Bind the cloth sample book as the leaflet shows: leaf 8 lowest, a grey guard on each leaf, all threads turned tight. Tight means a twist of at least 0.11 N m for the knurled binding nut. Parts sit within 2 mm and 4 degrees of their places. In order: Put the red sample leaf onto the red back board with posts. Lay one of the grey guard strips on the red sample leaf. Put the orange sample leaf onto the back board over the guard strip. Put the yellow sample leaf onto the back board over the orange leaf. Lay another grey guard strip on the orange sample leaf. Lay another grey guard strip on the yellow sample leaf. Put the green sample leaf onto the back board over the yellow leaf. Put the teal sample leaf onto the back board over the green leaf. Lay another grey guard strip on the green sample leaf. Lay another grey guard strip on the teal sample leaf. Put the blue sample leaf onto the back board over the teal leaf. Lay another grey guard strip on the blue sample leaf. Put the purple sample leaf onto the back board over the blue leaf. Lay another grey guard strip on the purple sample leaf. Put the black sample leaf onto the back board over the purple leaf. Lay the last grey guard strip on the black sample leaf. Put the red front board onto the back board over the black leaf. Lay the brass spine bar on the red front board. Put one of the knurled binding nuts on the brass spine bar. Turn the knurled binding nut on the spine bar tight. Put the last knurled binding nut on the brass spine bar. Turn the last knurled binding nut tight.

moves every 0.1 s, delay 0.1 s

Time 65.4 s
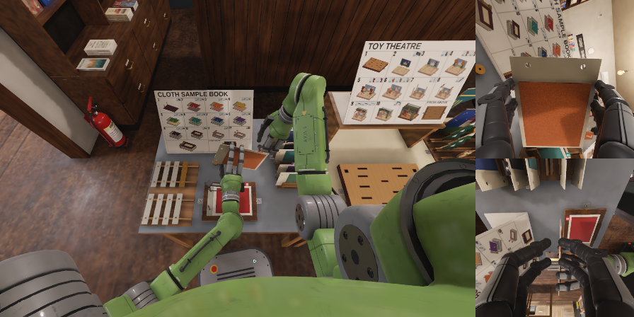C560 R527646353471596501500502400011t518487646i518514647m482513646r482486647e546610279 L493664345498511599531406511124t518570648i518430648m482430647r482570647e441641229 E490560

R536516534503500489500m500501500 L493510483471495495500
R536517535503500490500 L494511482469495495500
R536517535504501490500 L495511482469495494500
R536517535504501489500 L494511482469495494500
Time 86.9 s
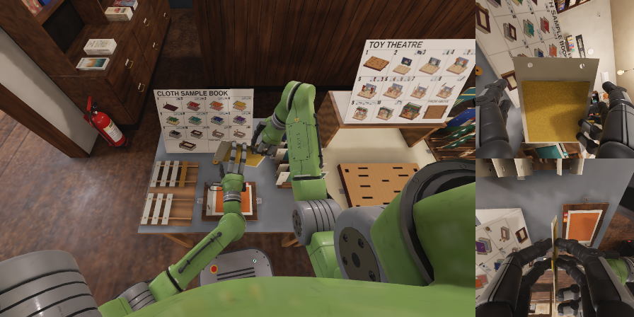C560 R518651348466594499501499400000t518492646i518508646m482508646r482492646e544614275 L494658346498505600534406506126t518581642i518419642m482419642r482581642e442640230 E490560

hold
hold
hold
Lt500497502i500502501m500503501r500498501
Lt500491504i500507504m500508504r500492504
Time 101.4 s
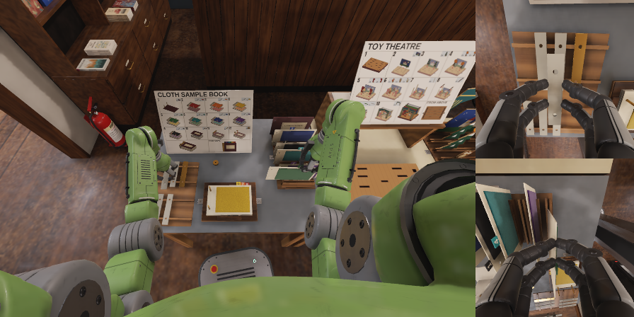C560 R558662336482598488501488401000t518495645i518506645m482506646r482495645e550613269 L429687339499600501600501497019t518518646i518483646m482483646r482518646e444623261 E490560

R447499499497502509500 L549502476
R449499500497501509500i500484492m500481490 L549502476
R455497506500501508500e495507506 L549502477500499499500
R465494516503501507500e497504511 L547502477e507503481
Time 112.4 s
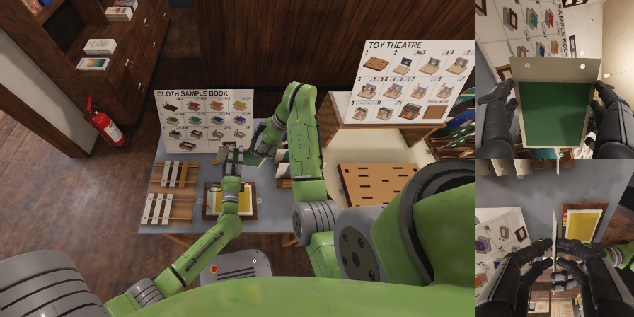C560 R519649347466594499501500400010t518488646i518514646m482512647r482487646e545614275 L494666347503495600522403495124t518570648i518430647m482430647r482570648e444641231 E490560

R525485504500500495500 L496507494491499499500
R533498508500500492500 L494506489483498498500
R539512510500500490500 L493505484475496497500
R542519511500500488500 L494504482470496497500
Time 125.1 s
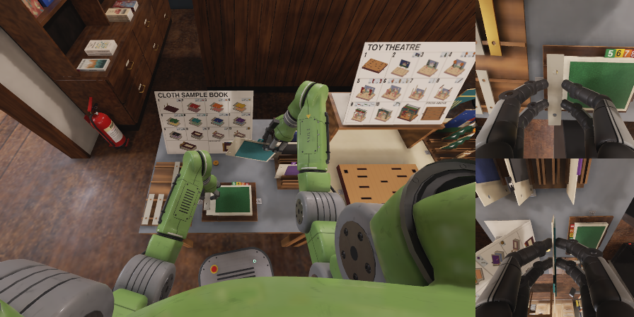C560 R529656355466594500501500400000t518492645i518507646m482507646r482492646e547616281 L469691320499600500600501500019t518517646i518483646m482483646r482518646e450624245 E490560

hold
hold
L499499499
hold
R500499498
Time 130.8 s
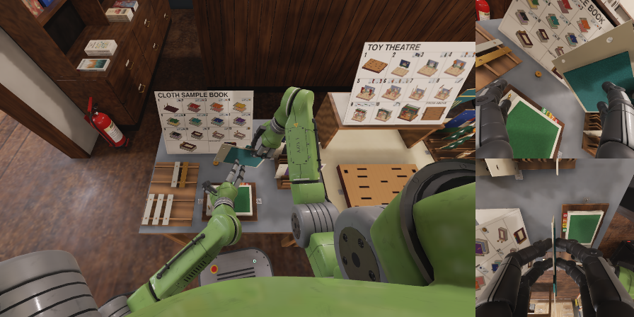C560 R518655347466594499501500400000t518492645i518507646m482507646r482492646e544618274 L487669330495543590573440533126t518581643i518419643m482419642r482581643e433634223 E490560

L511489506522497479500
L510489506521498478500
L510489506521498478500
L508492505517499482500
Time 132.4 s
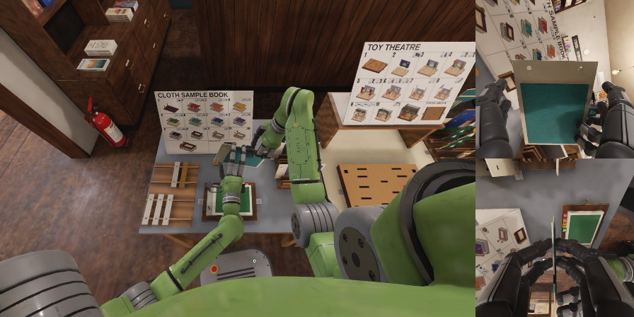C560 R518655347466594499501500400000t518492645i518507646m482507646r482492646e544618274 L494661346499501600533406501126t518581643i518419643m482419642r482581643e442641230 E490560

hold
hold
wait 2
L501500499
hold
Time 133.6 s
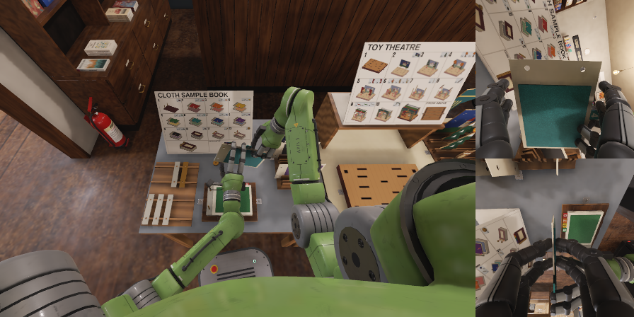C560 R518655347466594499501500400000t518492645i518507646m482507646r482492646e544618274 L494661347499501600533406501126t518571646i518426645m482425645r482574646e442641231 E490560

Lt500492503i500516505m500515505r500485505
Lt500480506i500533507m500533507r500467507
Lt500471506i500544506m500544506r500455505
Lt500472505i500542505m500542505
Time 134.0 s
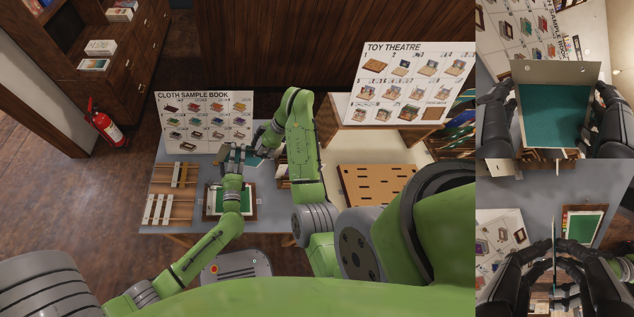C560 R518655347466594499501500400000t518492645i518507646m482507646r482492646e544618274 L494661346499501600533406501125t518570648i518430647m482430647r482570648e442641231 E490560

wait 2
Rt500506497i500491496m500492496r500510496 L500499499
Rt500499500i500499500m500500501r500501500
Ri500501500m500501500r500499500 L500498499
Rt500498500i500501500m500501500r500499500
R500499499i500502499m500502499r500498499
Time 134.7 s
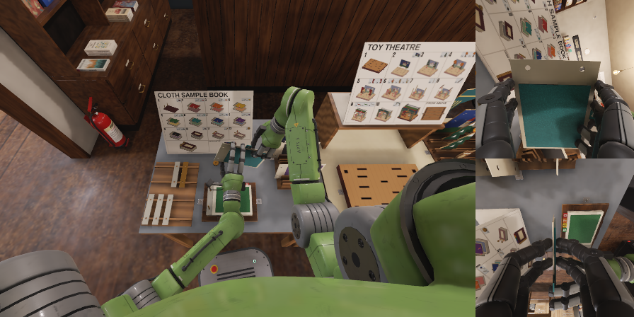C560 R518655347466594499501500400004t519490646i518510646m482509646r482490646e544618274 L494661346499501600533406501124t518570648i518430647m482430647r482569648e442641231 E490560

R500497499t500498500m500502500
R504489499i500502500m500502500r500498500 L499501499
R509481500r500499500 L498503498
R519481507500501497500i500502500m500503500r500499500 L497506497497500499500
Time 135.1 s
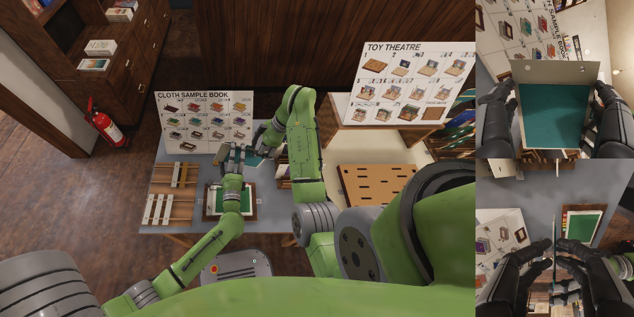C560 R520651347466594499501500400007t518488646i518511646m482511646r482488646e545616274 L494662346499501600533406501124t518570648i518430647m482430647r482569648e442641230 E490560

R528487515500501494500t500499500i500502500r500499500 L496508494492499498500
R535500524500500491500t500498501r500498501 L494510490484497497500
R539512531500499489500i500502501m500502501 L493511485476495496500
R541519533501500488500e505494528 L494511483471495495500e496495497
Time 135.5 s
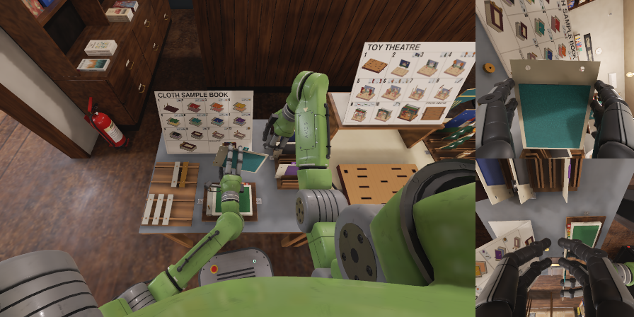C560 R533650357476597499501499400011t518487646i518513646m482513646r482486646e546611283 L491666343496521598529407522124t518570648i518430647m482430647r482569648e440639229 E490560

R541520534501500488500m500501500 L494511482469495495500
R541520533501500488500 L494511482469495495500
R542519533502500488500 L493511482469495494500
R542518533502500489500 L493512483469495494500
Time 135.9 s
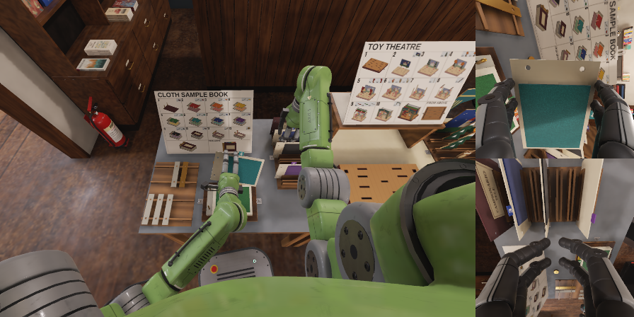C560 R551658370492600499501499400012t519486647i518514647m482514646r482486647e549608295 L489672335493561579520423561124t518570648i518430647m482430647r482569648e441636229 E490560

R542517533502500491500 L492512483469495495500
R544516533 L492514484470495495500
R543514532 L492516485471495495500
R536510526 L493518486473495495500
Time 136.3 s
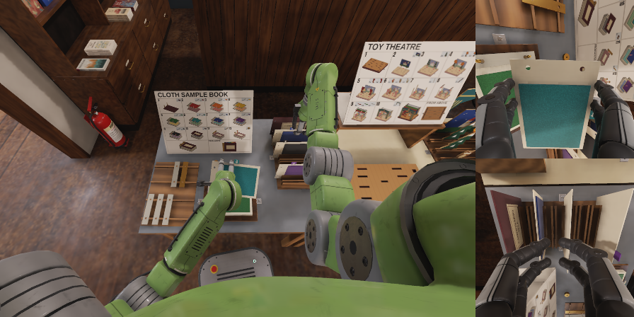C560 R569665384499600499501499400012t519486647i518514647m482514646r482486647e556606309 L486679328494588547511453588124t518570648i518430647m482430647r482569648e447634234 E490560

R527507519502501499500 L492519487474495496500
R514504509 L491521487475495496500
R504500502501500499500 L491520487476495496500
R499499499 L493516489480496497500
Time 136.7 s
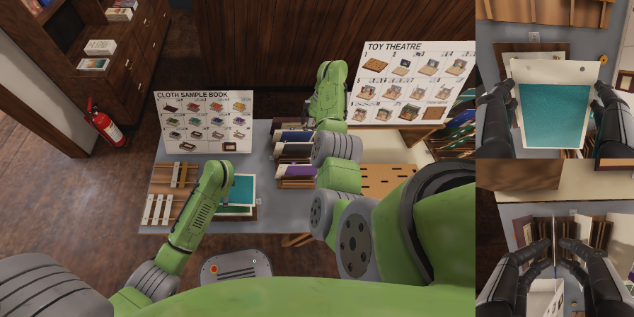C560 R576668389499600499501499400012t518486647i518514647m482514646r482486647e559603313 L483688321498599513503487599124t518570648i518430647m482430647r482569648e451632243 E490560

L495511492486497498500
L497506495492498499500
hold
L499499499500500500500
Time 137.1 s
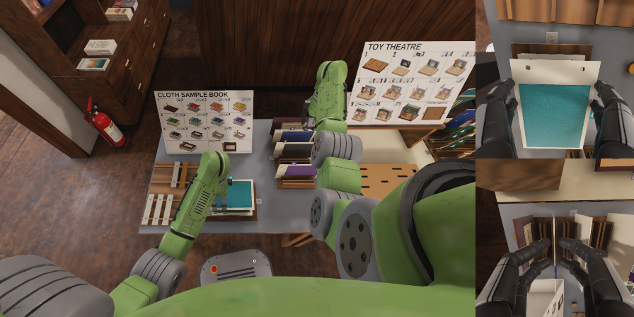C560 R576667389500600500501500400012t519486647i518514647m482514646r482486647e559603314 L482691319499600500500500600124t518570648i518430647m482430647r482569648e453632248 E490560

hold
hold
hold
R498499499 L499500499
R498499500 L498500499
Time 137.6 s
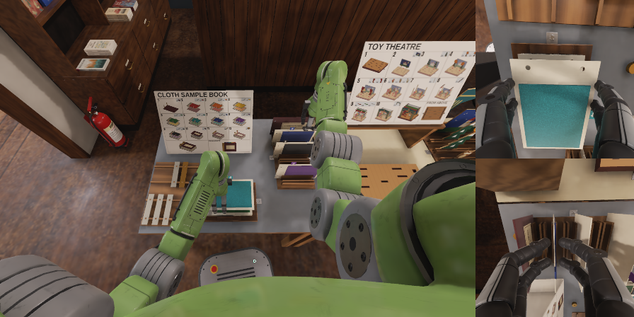C560 R576667389500600500501500400012t519486647i518514647m482514646r482486647e559603314 L482691319499600500500500600124t518570648i518430647m482430647r482569648e453632248 E490560

hold
hold
hold
L499500497
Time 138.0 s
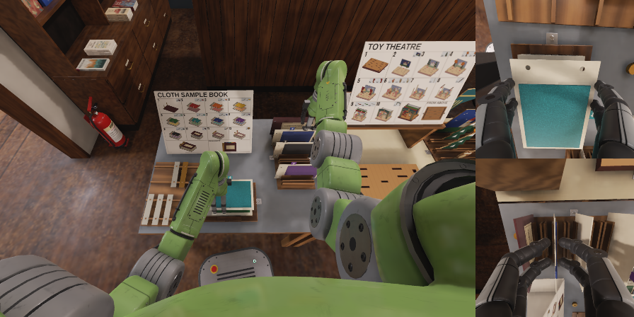C560 R576667389500600500501500400012t519486647i518514647m482514646r482486647e559603314 L482691319499600500500500600124t518570648i518430647m482430647r482569648e453632248 E490560

R499498498 L498501496
L497503495500500501500
L496504495
L498507497
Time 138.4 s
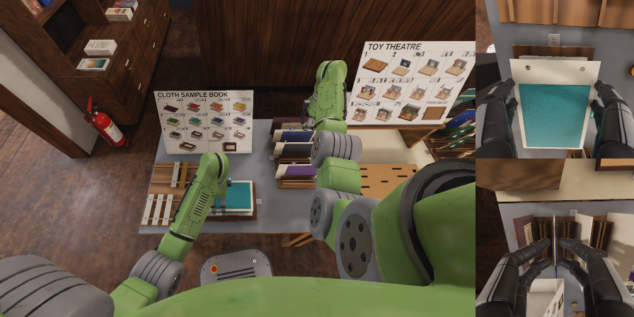C560 R576667389500600500501500400012t519486647i518514647m482514646r482486647e559603314 L481692318498600500500500600124t518570648i518430647m482430647r482569648e452632246 E490560

R499499499 L499508498
L500507499
L499506499
hold
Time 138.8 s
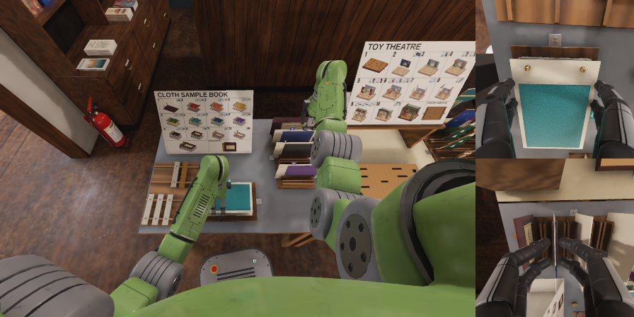C560 R576667389500600500501500400012t519486647i518514647m482514646r482486647e559603314 L481696318498600500500500600124t518570648i518430647m482430647r482569648e452633246 E490560

hold
hold
hold
L499503499
L499507499
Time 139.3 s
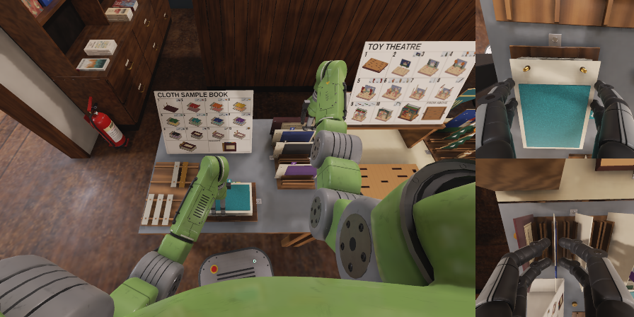C560 R576667389500600500501500400012t519486647i518514647m482514646r482486647e559603314 L481696318498600500500500600124t518570648i518430647m482430647r482569648e452633246 E490560

L499510499
L500511499
L499509499
L499506498
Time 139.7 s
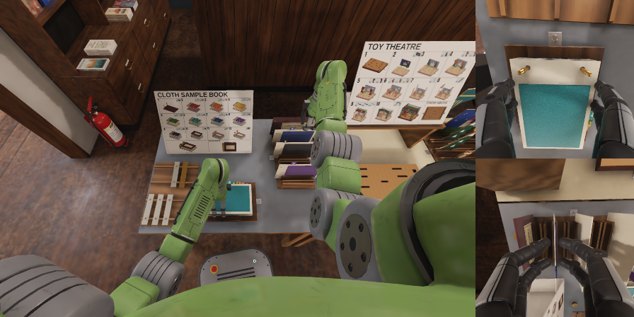C560 R576667389500600500501500400012t519486647i518514647m482514646r482486647e559603314 L481701318498600500500500600124t518570648i518430647m482430647r482569648e452634246 E490560

hold
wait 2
Lt500486504i500520505m500521505r500478505
L500498499t500499500i500500501m500500501r500500501
Lt500501500i500499500m500499500r500501500
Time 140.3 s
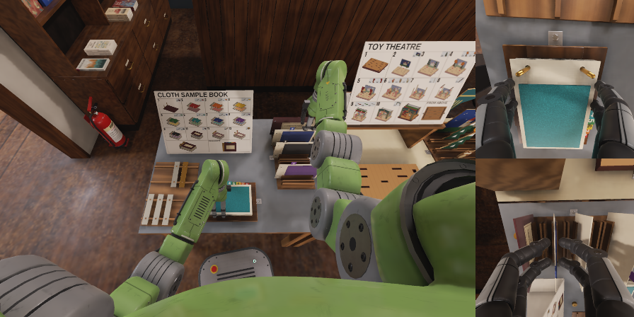C560 R576667389500600500501500400012t519486647i518514647m482514646r482486647e559603314 L481701318498600500500500600125t518570648i518429647m482429647r482570648e452634246 E490560

Lt500502500i500499500m500499500r500501500
L499499499t500502499i500499499m500499499r500502499
L499496499t500502499i500498499m500498499r500502499
L499485499t500507496i500494496m500494496r500508495
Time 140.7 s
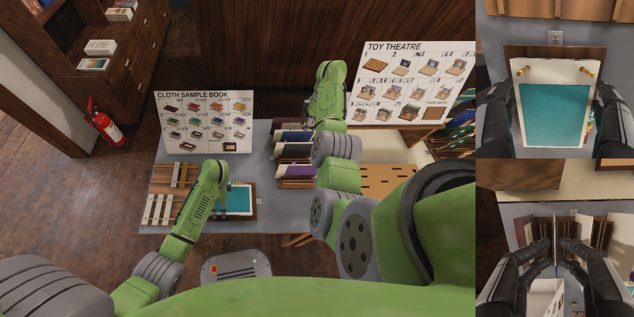C560 R576667389500600500501500400012t519486647i518514647m482514646r482486647e559603314 L481701318498600500500500600126t518573647i518426646m482426646r482573647e452634246 E490560

L499476500r500507496
L499481500t500505497i500495497m500495497
L499492499t500502499r500503499
hold
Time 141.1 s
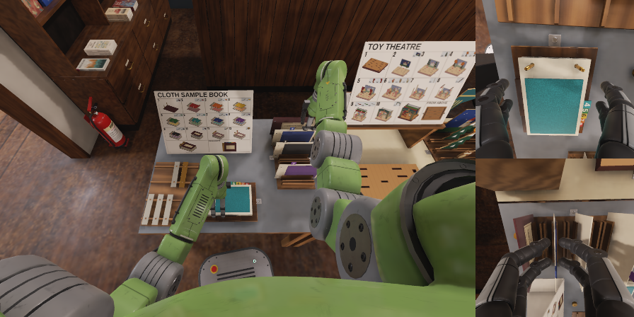C560 R576667389500600500501500400012t519486647i518514647m482514646r482486647e559603314 L481694318498600500500500600126t518580643i518421643m482421643r482580643e452633246 E490560

L500500499t500501500m500499500
L500499499500501500500t500493503i500501501m500501501r500496502
L499493499500506500500t500487504i500506504m500507504r500491504
L496486500500513500500t500488503i500510504m500512504r500487503
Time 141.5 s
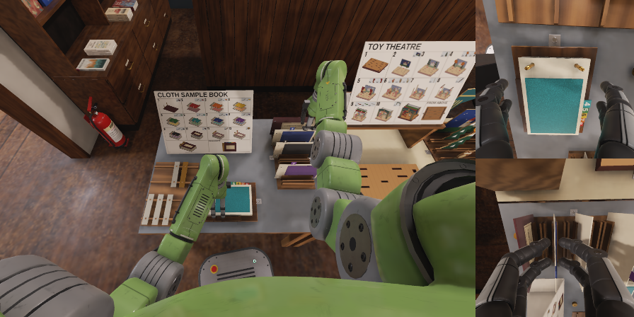C560 R576667389500600500501500400012t519486647i518514647m482514646r482486647e559603314 L481693318498600500503500600126t518574646i518421644m482422644r482577645e452632246 E490560

L489484504500521500500i500512503m500512503r500488502
L481487509500527500500t500499500i500511501m500511501r500489500
L475493514499530500500t500500499i500512500m500512500r500489500
L471497516500530500500t500497500i500511500m500511500r500489500
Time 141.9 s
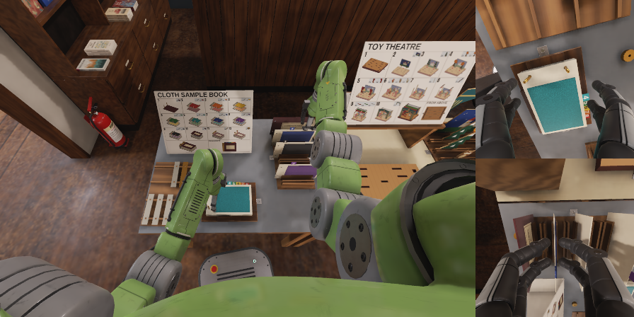C560 R576667389500600500501500400012t519486647i518514647m482514646r482486647e559603314 L474688322499600500538500593115t518567647i518437647m482437647r482561647e452630248 E490560

L469499517500530500500t500492500i500511500m500511500r500488500
L468500516500531500500t500490500i500511500m500511500r500488500
L469499517500531500500t500490500i500511500m500511500r500489500
L469500517500531500500t500491500i500511500m500511500r500488500
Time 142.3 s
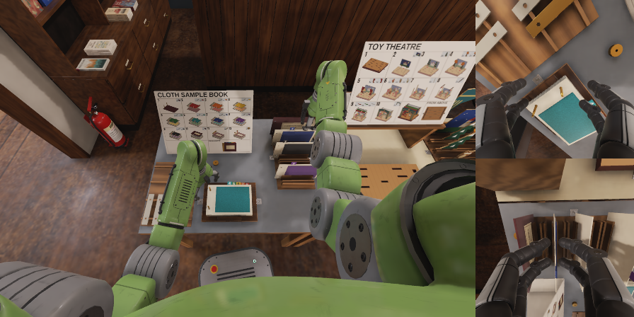C560 R576667389500600500501500400012t519486647i518514647m482514646r482486647e559603314 L462688329500600500573500568090t518556647i518450647m482451647r482547647e451628252 E490560

L467503518500529500500t500492500i500511500m500511500r500488500
L463507520501527500500t500491500i500511500m500511500r500488500
L460512522501524500500t500491500i500512500m500512500r500488500
L458517523501523500500t500490500i500512500m500512500r500488500
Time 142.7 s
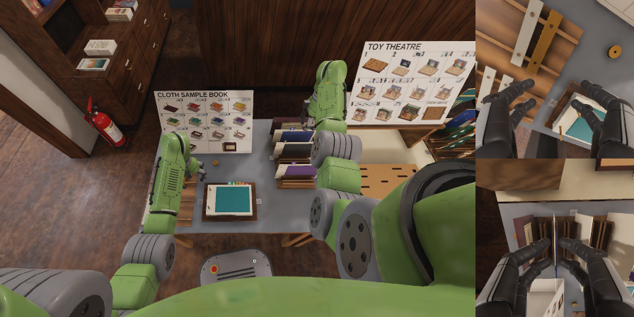C560 R576667389500600500501500400012t519486647i518514647m482514646r482486647e559603314 L447691338500600500594500535066t518545647i518463647m482464647r482533647e448626260 E490560

L457519524500522500500t500491500i500512500m500512500r500489500
L457518523500521501500t500489500i500507500m500506500r500494500
L464514519501517501500t500488500i500506500m500506500r500496500
L475510513501513500500t500487500i500504500
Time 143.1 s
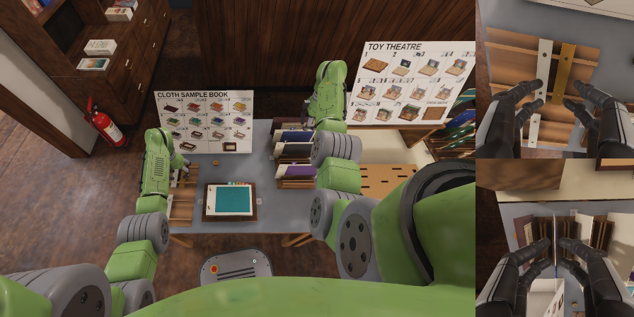C560 R576667389500600500501500400012t519486647i518514647m482514646r482486647e559603313 L431698347500600499600500507042t518532647i518474647m482474647r482523647e443624272 E490560

L487505507501507500500t500497499i500507499m500507499r500495499
Lt500490496i500518494m500518494r500484494
Lt500497499i500503499m500503499r500498499
Lt500490498i500508497m500508497r500492497
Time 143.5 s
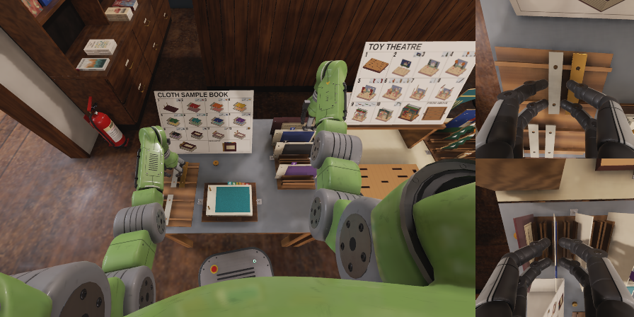C560 R576667389500600500501500400012t518486647i518514647m482514646r482486647e559603313 L428700349500600500600500501019t518521645i518487644m482487644r482513644e441623274 E490560

Lt500501502i500491503m500490503r500509503
L499500499m500492502
R499502499 L499502499
R499506498 L499505499500501500500
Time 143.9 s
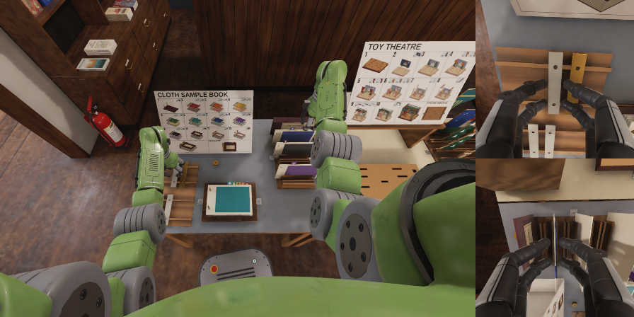C560 R576668389500600500501500400012t519486647i518514647m482514646r482486647e559603314 L428700349500600500600500501027t518522646i518479647m482479646r482521646e441624274 E490560

R500512497 L499508499
R500517497 L499511500i500499500r500501500
R500518498 L498511500
R499516499 L498509499
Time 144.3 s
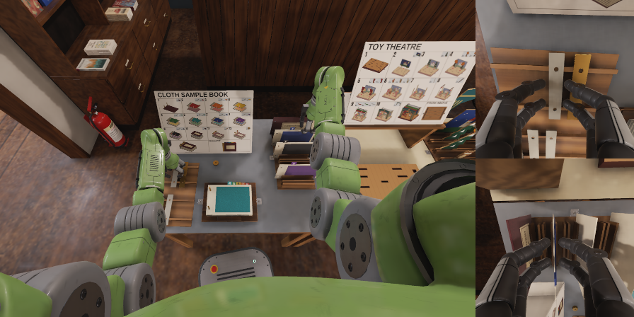C560 R576674389500600499501499400012t518486647i518514647m482514646r482486647e559606314 L427705349500600499600500500029t518522647i518478647m482478646r482522646e441624275 E490560

R499512499 L496505499
R500509498 L496504498
R500505498 L497502499
hold
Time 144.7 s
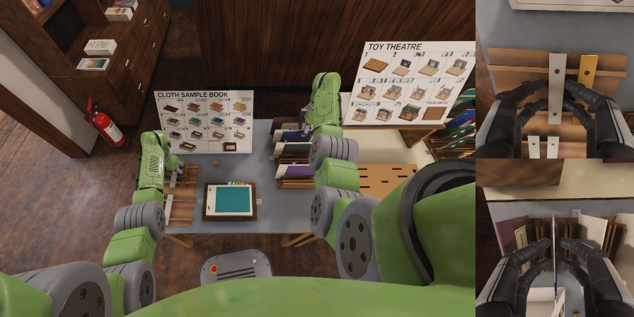C560 R576679389500600499501499400012t518486647i518514647m482514646r482486647e559607314 L426706350500600500600500500028t518522647i518478646m482478646r482522646e440624276 E490560

hold
hold
Rt500505500i500495500m500496500r500505500 Lt500495500i500504500m500504500r500496500
L499499499
Rt500505500i500494500m500496500r500505500 Lt500495500i500504500m500504500r500496500
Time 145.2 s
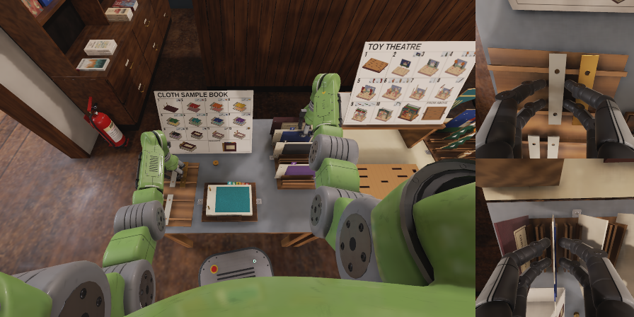C560 R576679389500600500501500400008t519489647i518512647m482513646r482488647e559607314 L426706350500600500600500500025t518520647i518480646m482479646r482521646e440624276 E490560

Rt500505500i500494500m500495500r500505500 Li500501500m500505500r500496500
Rt500501500i500499500r500505500 Lt500497499i500503499m500503499r500497499
R499498499t500502499i500497499m500499500r500502499 L500499498t500492497i500511496m500510496r500490496
R499492499t500506497i500490495m500493496r500508496 L501494498t500487495i500518493m500517493r500483493
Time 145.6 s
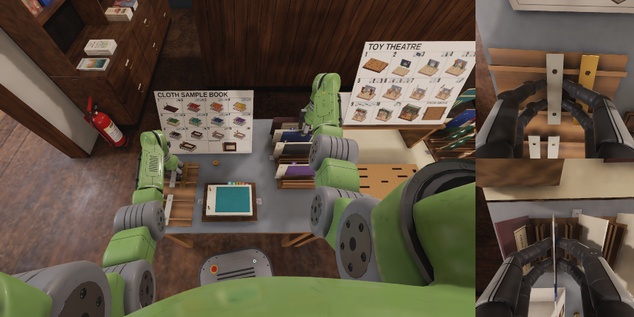C560 R576679389500600500501500400003t519491647i518510648m482510647r482491648e559607314 L426706350500600500600500500022t518518647i518481647m482481647r482519647e440624276 E490560

R499484499t500512495i500482492m500485493r500515492 L504486496t500486494i500520492m500519492r500481492
R500472498t500515493i500478489m500480490r500520489 L513475490
R500463498m500481491 L522467483
R500453498m500482491r500519490 L530464477500501500500
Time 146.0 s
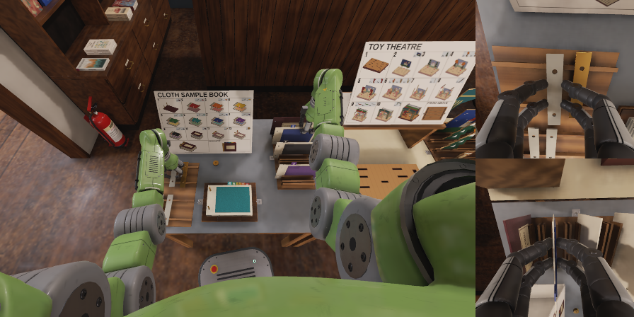C560 R576671388500600500501500400000t519493647i518508647m482508646r482493646e559604312 L429699347500600500600500500019t518517646i518482646m482483646r482517646e443624269 E490560

R500448498 L534467474r500482493
R499446498 L539479471
R498447498 L543491470
R495454491 L546500468
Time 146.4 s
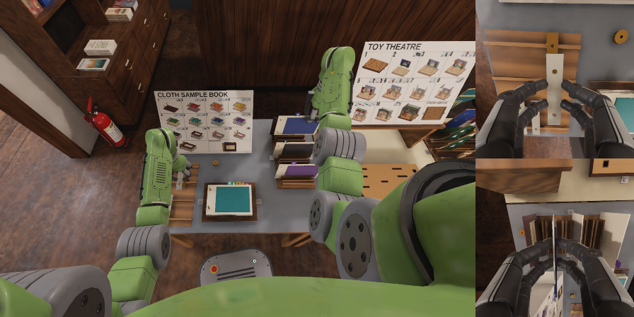C560 R576650389500600500501500400000t519493647i518508647m482508646r482493646e559596314 L444688337500600501600500499019t518517646i518482646m482482646r482517646e448625257 E490560

R493464482 L546502467
R491479475 L543503468
R490489474 L538504471
R493497482 L528505478
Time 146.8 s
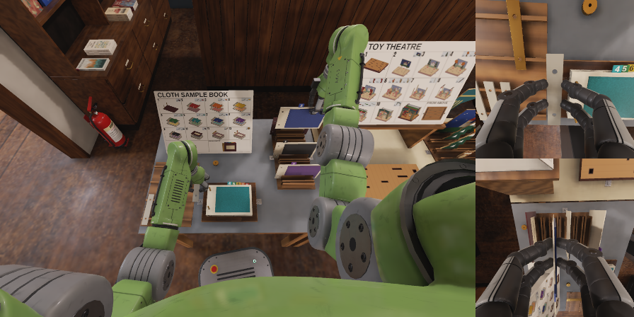C560 R573638382500600501501501400000t519493647i518508647m482508646r482493646e557593306 L462689324499600500600501499019t518516646i518482646m482482646r482517646e450626246 E490560

L518505486
L508503494
R499500501
L500500499
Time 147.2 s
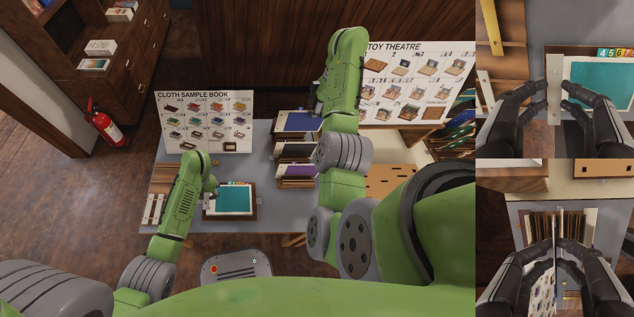C560 R572638380500600500501500400000t519493647i518508647m482508646r482493646e557593306 L469690320500600500600500499019t518516646i518482646m482482646r482517646e450627245 E490560

hold
hold
hold
hold
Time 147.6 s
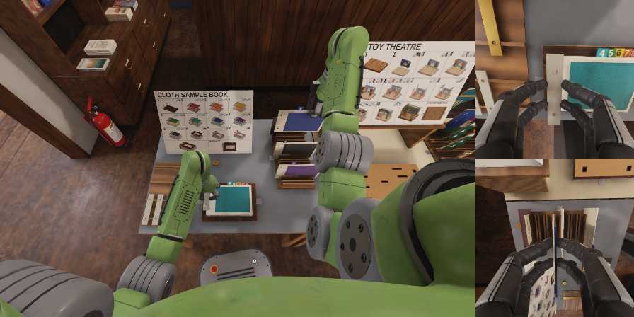C560 R572638379500600500501500400000t519493647i518508647m482508646r482493646e557593306 L469690319500600500600500499019t518516646i518482646m482482646r482517646e450627244 E490560

R500500498 L500499499
hold
hold
R499498498 L499499499
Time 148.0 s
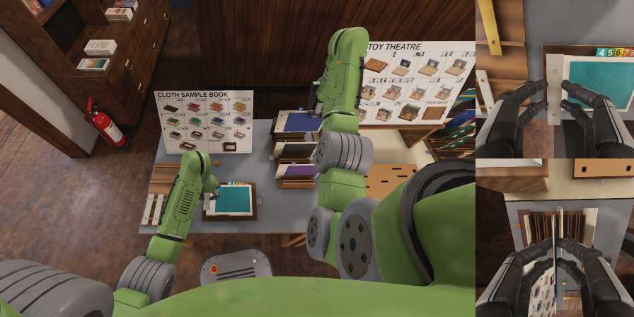C560 R572638379500600500501500400000t519493647i518508647m482508646r482493646e557593305 L469690319500600500600500499019t518516646i518482646m482482646r482517646e450627244 E490560

hold
L500500498
L501501497
L502503496
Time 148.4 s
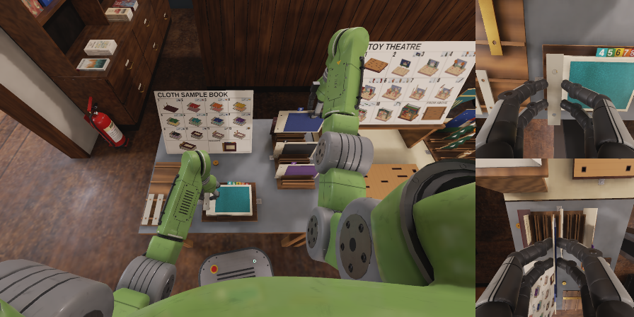C560 R572638379500600500501500400000t519493647i518508647m482508646r482493646e557593306 L469690319500600500600500499019t518516646i518482646m482482646r482517646e450627244 E490560

L503505496
L503507497500501500500
L501509498
L500509498
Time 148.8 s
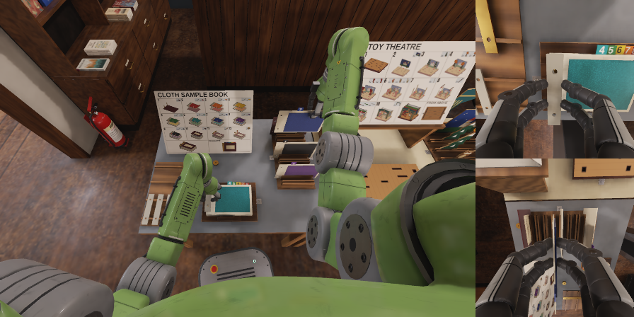C560 R572638379500600500501500400000t519493647i518508647m482508646r482493646e557593306 L470693318500600500600500499019t518516646i518482646m482482646r482517646e450628244 E490560

L499507498
L499504499
hold
L500500499
